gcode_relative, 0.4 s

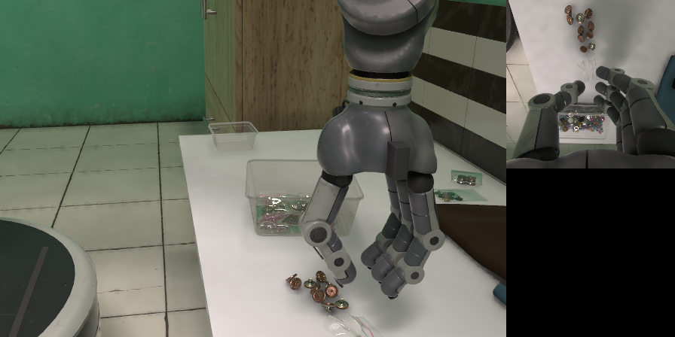R 612 -236 394, 0 0 -100, 100 -1 0, 18, tips 0 -22 176, 30 18 178, 0 19 179, -30 18 178. Camera 403 -731 691, 16 93 -34, 99 -17 0

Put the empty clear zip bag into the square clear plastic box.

G91 G1 X0.2 Y0.7 Z-16.0 A0.1 B0.1 C6.7 S39.5
M100 (thumb) 0.0 -3.7 -0.1
M100 (index) 0.0 6.9 0.9
M100 (middle) 0.0 2.3 -0.8
M100 (ring) 0.0 2.1 -0.1
